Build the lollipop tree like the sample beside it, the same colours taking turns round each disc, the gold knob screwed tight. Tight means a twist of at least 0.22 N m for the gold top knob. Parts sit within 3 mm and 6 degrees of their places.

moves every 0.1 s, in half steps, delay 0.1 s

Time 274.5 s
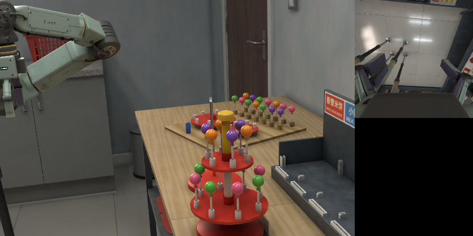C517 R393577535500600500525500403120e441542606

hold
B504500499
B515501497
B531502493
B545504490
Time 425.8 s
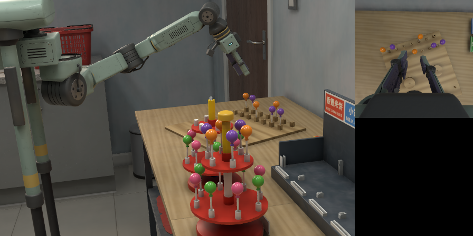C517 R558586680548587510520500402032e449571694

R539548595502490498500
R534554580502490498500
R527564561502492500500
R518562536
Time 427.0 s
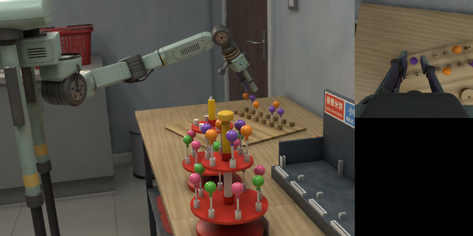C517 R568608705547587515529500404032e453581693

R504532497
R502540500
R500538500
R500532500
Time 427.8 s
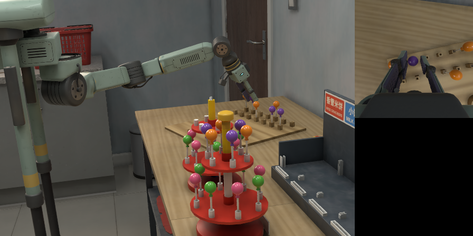C517 R569618705548586515529500404032e451586693

hold
R500500500500500500487
R500500500
hold
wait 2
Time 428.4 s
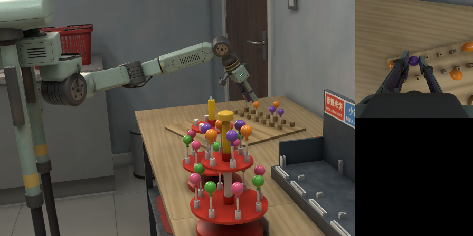C517 R569618705548586515530500404023e451586694

hold
R500488500500500500495
R500468500
R499444492
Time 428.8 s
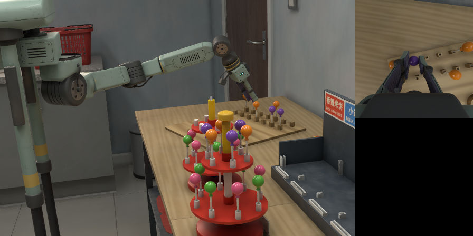C517 R569617705548586515530500404022e451586693

R494428477
R487426453
R479430430500502500500
R476438413e496478501
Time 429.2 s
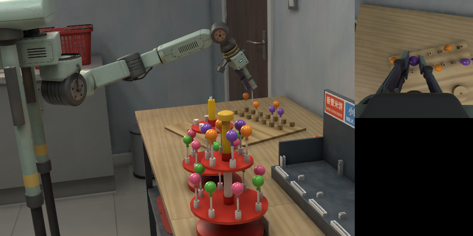C517 R567602698548586515530500404022e452579693

R475442401498504500500e502480498
R474450399498504502500e509478493
R472454397
R472458395
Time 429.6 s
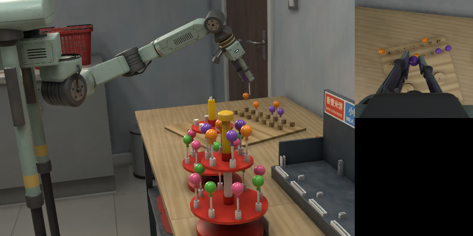C517 R562592680549586514528500404022e451574693

R472458395500504500500
R471460393
R471464393498504502500
R473466393e531478475
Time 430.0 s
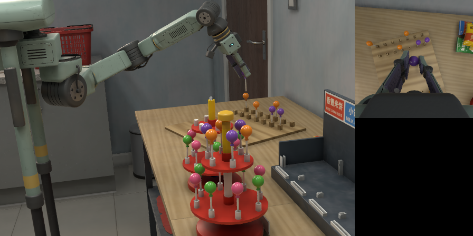C517 R555582655549586513526500403022e454567691

R471466391498504500500
R471466393500504500500
R471468393e521442464
R471470389e520436460
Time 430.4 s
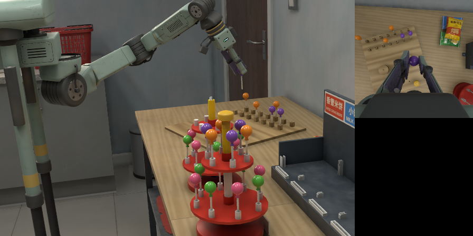C517 R549575633549586512523500403022e460562685

R469470391500504500500
R471472391
R471474391498504500500
R471474389
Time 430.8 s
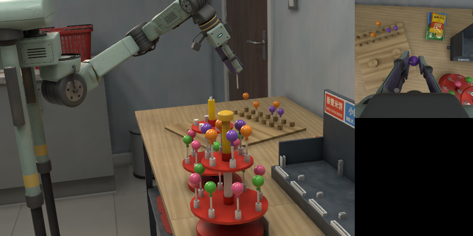C517 R543569613549586511522500402022e466550675

R469474387498504500500
R471476389e537472427
R471478389500504500500e537474422
R471482389
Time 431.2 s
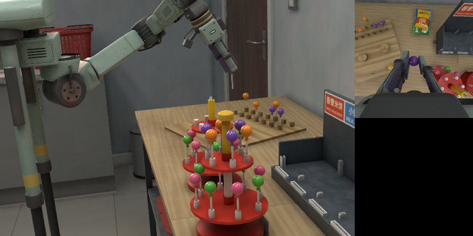C517 R536563587549586509520499402022e473543662

R469484391500504500500e533484414
R469484391e531490412
R471488389498504500500e524486407
R470492385e518484404
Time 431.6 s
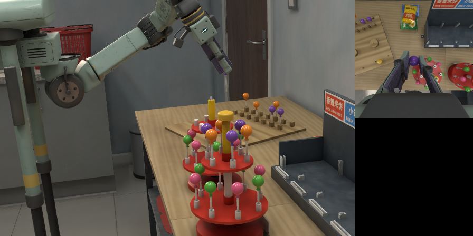C517 R531560566549587509518500402022e480539643

R468498385500504500500
R472512395
R476530411
R482540438498502498500
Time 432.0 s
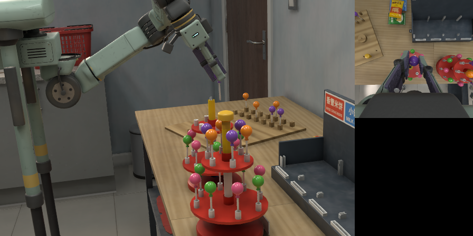C517 R524561540549587508516500401022e483536623

R491544471
R499536492
hold
R500504502
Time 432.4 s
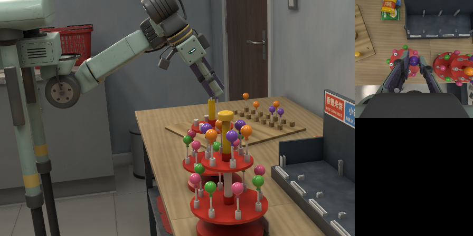C517 R522569534550586507515500401022e485538617

hold
hold
R500512500499502504500
R500522500499502506500
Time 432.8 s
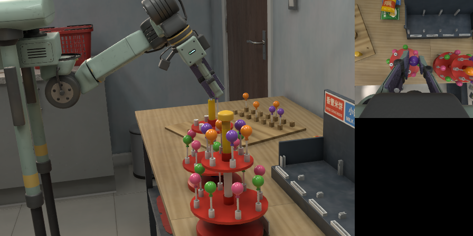C517 R522569535550587507515499401022e485539618

R500530502499500506500
R500530502
R500528500
R500524500
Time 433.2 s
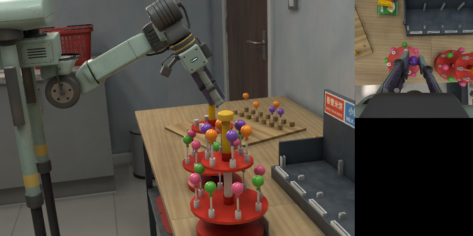C517 R522575535547588506515499401022e487542619

R500516500
hold
hold
hold
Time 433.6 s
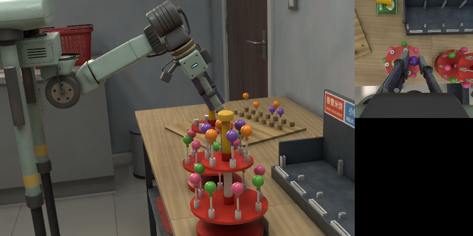C517 R522578535547588506515499401022e487543619

hold
R500500500500500500512
hold
hold
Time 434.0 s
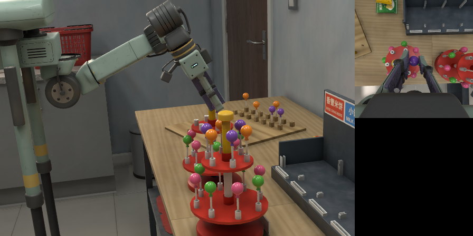C517 R522578535547588506515499401025e487543619

hold
hold
hold
R500488500
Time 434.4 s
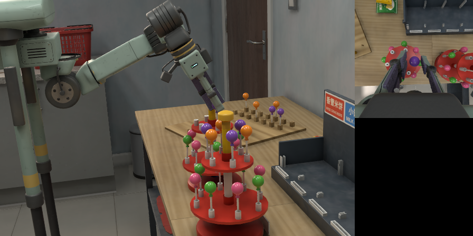C517 R522578535547588506515499401034e487543619

R500468500
R502456510e494488503
R509456529
R519468558
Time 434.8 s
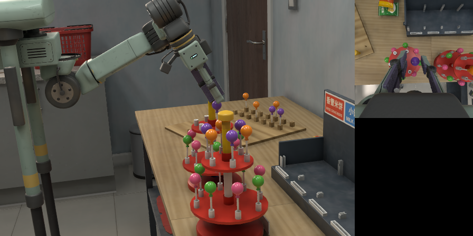C517 R522571536547588506515499401034e486541619

R527482585
R534494602
R535500608
R535504608
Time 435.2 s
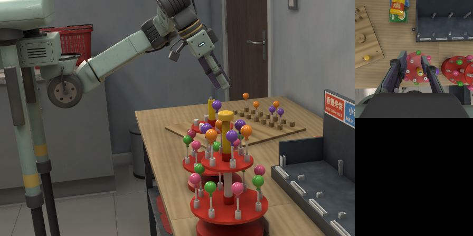C517 R528568554547588506515499401034e484541633

R535508610e481524588
R535510608502500498500e478528582
R535512610e472526581
R535514610502498500500e469526576
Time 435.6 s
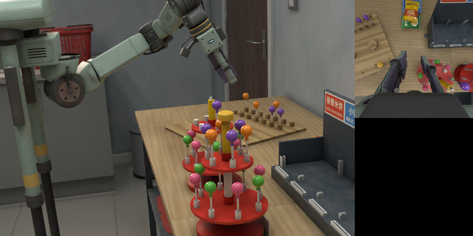C517 R536570577547588506514499401034e480545652

R535514608e468526570
R535516608e466530568
R534516606
R535518608
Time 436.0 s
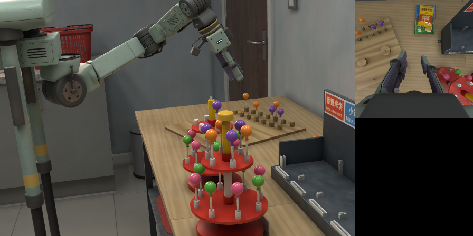C517 R543573600547588507515499401034e473551668

R534520606500498498500
R535524610
R534524606502500498500
R534524606e468532539
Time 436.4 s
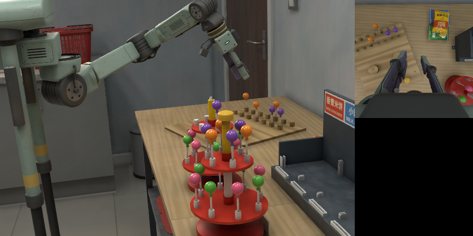C517 R550577623548588507516499401034e465557679

R532526606e475536532
R534528606
R534530606
R532532604502498498500
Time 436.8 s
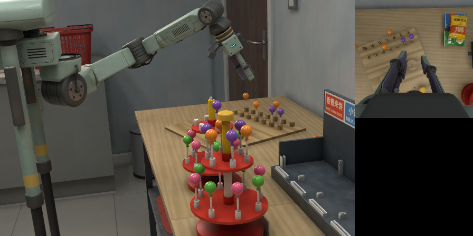C517 R557582642548587507515499401034e459564686

R532536600
R532544602
R531548598
R527558587
